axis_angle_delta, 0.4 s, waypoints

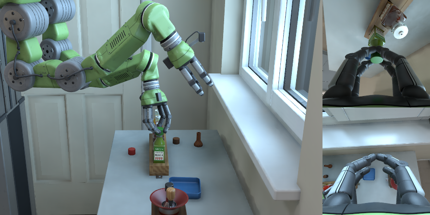R 629 -300 398, 61 0 -79, 0 -100 0, 0, tips 18 -6 146, 18 7 145, -18 24 146, -18 -24 146. L 494 -74 166, 18 -29 -94, 85 53 0, 0, tips 19 6 148, 18 -6 146, -18 -11 148, -18 13 149. Base. Camera 504 -1448 719, 0 95 -32, 100 0 1

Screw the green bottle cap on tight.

right position: 0.0 0.0 0.0; thumb: 0.0 0.2 -0.1; index: 0.0 -0.2 -0.1; middle: 0.0 0.0 0.0; ring: 0.0 0.0 0.0
left position: 0.1 0.0 -0.2; rotation: 0.00 0.00 -1.00 32.7; thumb: -0.3 0.3 0.0; index: -0.1 0.6 -0.2; middle: 0.0 1.4 -0.6; ring: 0.0 -1.4 -0.5
base: 0.0 0.0 0.0
